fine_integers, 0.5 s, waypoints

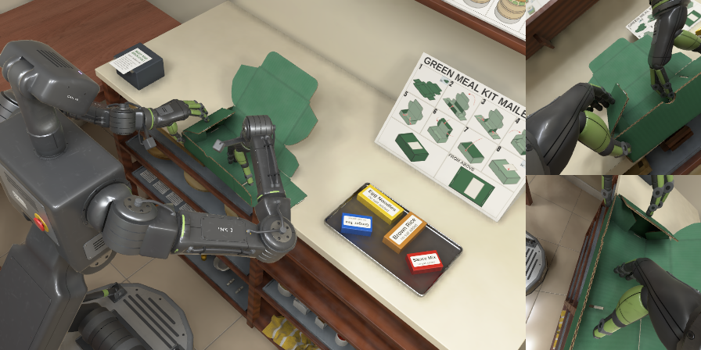R 466 -113 880, -6 -21 -97, 32 92 -22, 96, tips 15 -12 123, 21 106 124, 4 107 125, -13 107 121, -28 104 102. L 453 65 928, 52 -16 -84, -81 22 -54, 76, tips 16 0 124, 20 -90 125, 4 -92 125, -13 -92 122, -27 -92 108. Base. Camera -288 -831 2084, 50 42 -76, 68 -73 5
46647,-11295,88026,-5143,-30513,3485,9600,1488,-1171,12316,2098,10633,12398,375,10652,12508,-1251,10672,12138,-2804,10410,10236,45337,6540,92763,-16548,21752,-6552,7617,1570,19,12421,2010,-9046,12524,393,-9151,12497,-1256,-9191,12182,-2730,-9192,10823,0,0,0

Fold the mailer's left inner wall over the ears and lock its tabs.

46331,-11615,87137,-4979,-30249,4017,9600,1513,-1136,12285,2102,10623,12408,650,10438,12688,-1259,10642,12210,-2789,10372,10246,45567,6878,92626,-17510,20775,-6229,5911,1341,-799,12445,2160,-9146,12524,396,-9186,12497,-1253,-9206,12182,-2751,-9250,10770,7,-11,-3
